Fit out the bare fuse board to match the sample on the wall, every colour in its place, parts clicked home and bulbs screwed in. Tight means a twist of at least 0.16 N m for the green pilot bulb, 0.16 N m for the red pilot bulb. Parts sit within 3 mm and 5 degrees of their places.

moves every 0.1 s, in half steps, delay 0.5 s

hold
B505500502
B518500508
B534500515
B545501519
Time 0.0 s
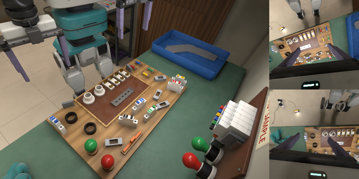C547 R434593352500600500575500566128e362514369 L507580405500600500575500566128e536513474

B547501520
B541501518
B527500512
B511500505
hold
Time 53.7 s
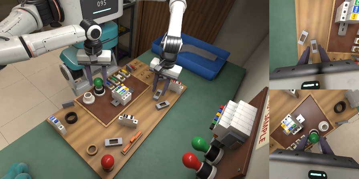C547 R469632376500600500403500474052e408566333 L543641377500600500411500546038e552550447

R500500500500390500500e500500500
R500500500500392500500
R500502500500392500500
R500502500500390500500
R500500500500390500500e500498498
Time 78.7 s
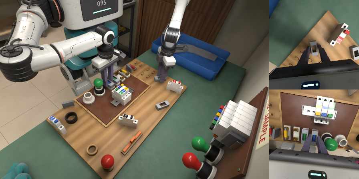C547 R479643388500600500437500422025e426572335 L550648408500600500521500402038e565545473

hold
R500498500
R500482500
R500462500 L500498500
R500436500 L498486500
R500416500 L492472501500504500500
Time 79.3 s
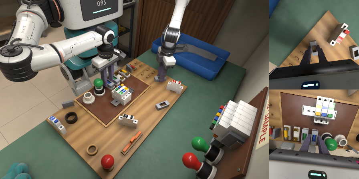C547 R479642388500600500437500422031e426572335 L550648408500600500521500402025e565545473

R498412500 L470460503500516500500
R495420495500502502529 L444458506500528500500
R483442474500512502500e467466496 L422464507500538500500
R467468453500522502500e435482491 L408472510502546500500
R454494433500530500500e409502491 L402478509502550502500
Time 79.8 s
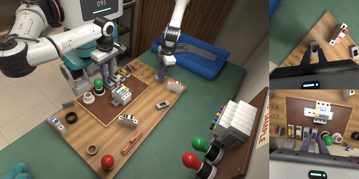C547 R479629388501600500437500422031e426565335 L549645408500600500520500402025e565544473

R446514420500536500500 L400482509500550502500
R443528415500538502500 L400486511500550502500
R445532416500536500500 L402488511500548500500
R445532416498536500500 L406494510500546500500
R443532417498538500500 L416504508500542502500
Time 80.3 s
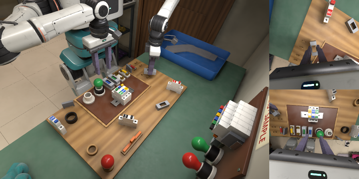C547 R472616379500600500426500433060e413558333 L528636410501600500484500401025e561537470

R445536418498538500500 L442518506500530502500
R448540420498536502500 L468524504500516502500
R453548427500532502500 L488516500
R459554438500526500500 L498506500
R473550460498516500500
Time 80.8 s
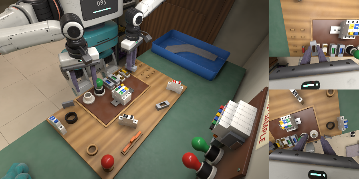C547 R457624356501600500407501463060e384565337 L503634413501600500443500418025e554535457

R489540482498508500500 L500500500
R497522494
hold
hold
hold
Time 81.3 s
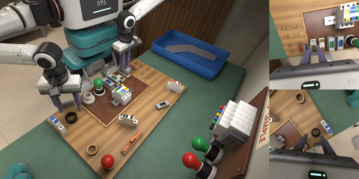C547 R445637338500600501401500488060e371568343 L498637413500600500437500422025e552536454

L500504502
L500508502
L500514502
L500518500
L500514500
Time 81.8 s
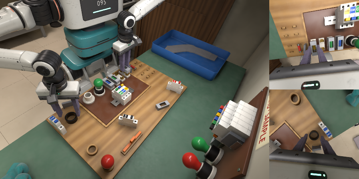C547 R445640338500600500401500490060e370568344 L498637413500600500437500422025e552536454

hold
hold
hold
L500512498
L500526498e494508489
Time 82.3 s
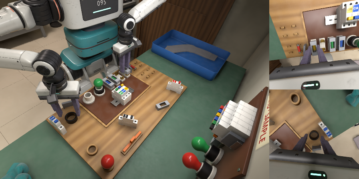C547 R445640338500600500401500490060e370568344 L498640413500600500437500422025e552538453

L500534500
L500536502
L500538502
R502506498500500500500 L500536502
R502516498 L500526502
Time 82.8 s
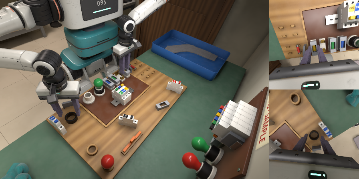C547 R445640338500600500401500490060e370568344 L498643413500600500437500422025e552539452

R502528498 L498514502
R501534496 L498506502
R502532498 L498500502
R500518500
hold
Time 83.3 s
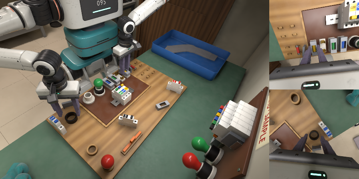C547 R445641338500600500401500490060e370569344 L499643413500600499437500422025e552539452

hold
R500500502500500500460 L498500502502500500510
R500502502500500500460 L498500502502500500506
R500502500500500500460
R500500500500500500460 L500498500500500500500
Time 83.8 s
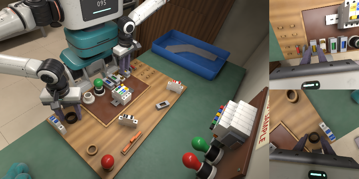C547 R445647337500600500401500490060e371570343 L499643413500600499437500422025e552539452

R500498500500500500490 L502496498
R500484502500500500490 L502484500
R503468506500500500490 L500470500
R515452526 L503464504
R527444548e522486486 L508468511500500500489
R536448569 L521478529
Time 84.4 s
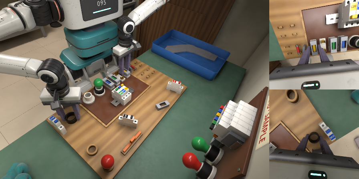C547 R445647337500600500401500490047e371570343 L498642413500600500437500422031e552539452

R540458580 L537488548
R541472582 L545500561
R539486572e563492475 L547508563
R527506550 L535516549
R515520528 L521524529
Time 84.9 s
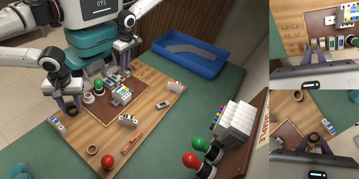C547 R449636345500600500401500490047e375567341 L500635415500600500437500422020e554534458

R504518511 L508530511502502500500
R500506502 L502530502
L500520500
hold
hold
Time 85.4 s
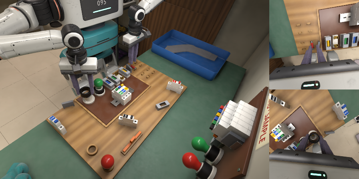C547 R458632363500600499401500490047e389567336 L510636429500600499437499422020e562535473

hold
R500502500
R500504500
R500508500
R500512500
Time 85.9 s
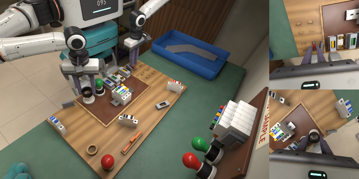C547 R459634364500600500401500490047e389567336 L511641430500600500436500423020e562538471

R500510500
hold
hold
R500512500 L500512500500498500500
R500524500 L500526498e496508487
R500534500 L500532498
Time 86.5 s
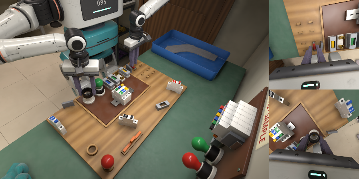C547 R459636364500600500401500490047e389568336 L511641430500600500436500423020e562538471

R500530500 L500528498
R500514500 L500516500
L500506500
hold
R500500500
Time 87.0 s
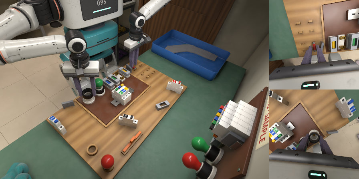C547 R459639364500600500401500490047e389570336 L511645430500600500437500422020e562540469

R500500500500500500510 L500500500500500500480
R500500500500500500507
hold
hold
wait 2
R500498500 L500498500
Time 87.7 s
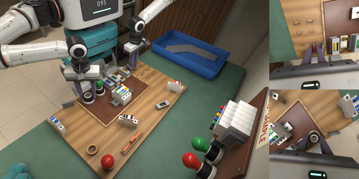C547 R458642364500600500401500490047e389571336 L511648430500600500437500422020e562541468

R500482500 L500484500
R500464500 L500466500
R500450498500502500500e498474498 L498452500
R494444491500506500503 L495446497
R478448467500518500500 L484456478
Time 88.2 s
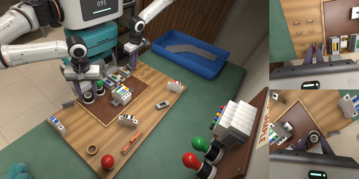C547 R458642364500600500401500490054e389571336 L510648430500600500437500422012e562541468

R461458442500532500500 L468472457
R450470423500542500500 L450486436
R445478416500546500500 L440496421
R444484412500548500500 L439504419e446506414
R444488412500550502500 L445512426
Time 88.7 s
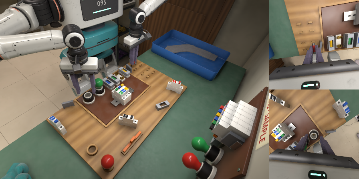C547 R457629360500600500400500496054e385566337 L509636428500600500437500422012e560535471

R447498416500548502500 L461520450
R450508423498542500500 L479524473
R464518447498530500500 L494516489
R481524473498516500500 L499506496
R494518489
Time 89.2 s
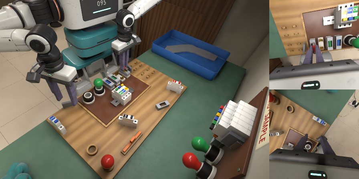C547 R442623338500600500408500539057e368565345 L494636408500600501437501422012e548536449

hold
hold
R500500500500500500500
R500500500
L500504502
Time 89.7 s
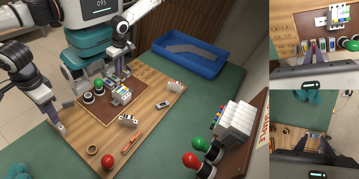C547 R434627326500600500420500559057e363566349 L492639405500600500437500422012e546538445

L500508502
L500512502
L500514500
L500510500
L500504500
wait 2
